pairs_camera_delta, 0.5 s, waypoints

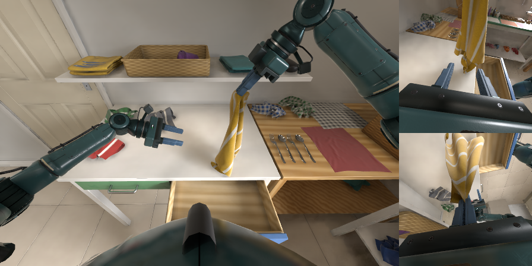R 125 -127 423, -49 58 65, -2 74 -67, 2. L -77 15 548, 92 22 33, 7 73 -67, 51. Base. Head 0 43. Camera 1404, 0 -73 -68

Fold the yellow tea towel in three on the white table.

R: position x=+0 y=-4 z=-3 rotation rx=+1.5 ry=-1.5 rz=-1.4 grip=+2 | L: position x=+0 y=+0 z=+0 rotation rx=-0.1 ry=+0.0 rz=+0.1 | base forward=+0 left=+0 turn_left=+0.0 | head pan=+0.1 tilt=-0.2
